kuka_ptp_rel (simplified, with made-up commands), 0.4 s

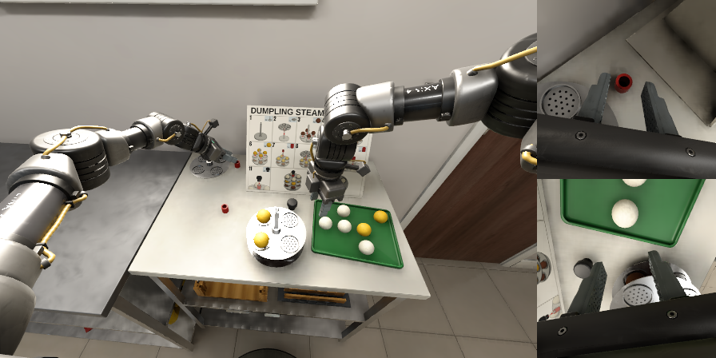R joints 109 11 -115 100 -66 15 67, 517 -97 118, 1 0 -100, -94 -34 -1, 50. L joints 83 28 -101 52 -33 22 -107, 773 216 61, 44 -56 -71, -79 -62 0, 38. Torso joints 745. Base. Camera 132 8 584, 71 7 -70, 9 -100 0

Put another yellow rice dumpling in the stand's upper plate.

R: PTP_REL {A1 0.00, A2 11.53, A3 -4.72, A4 5.33, A5 1.34, A6 -3.41, A7 -13.34}
L: PTP_REL {A1 0.18, A2 0.12, A3 0.03, A4 0.19, A5 -0.13, A6 -0.01, A7 0.07}
SET_torso({t1 -1.9})
